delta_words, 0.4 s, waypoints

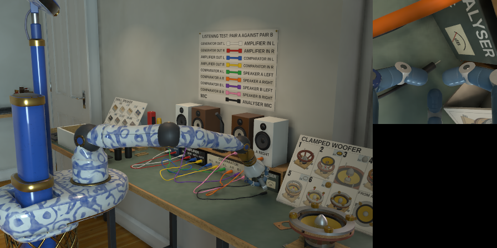R 332 595 1596, 45 82 37, 86 -28 -42, 20, tips 0 -18 133, 16 9 132, -15 9 133. Base. Camera 642, 0 20 98, 100 0 0

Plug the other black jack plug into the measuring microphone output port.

R right 10 down 20 away 6 ccw 2 close 1t500500500i500500500m500500500 B500500500
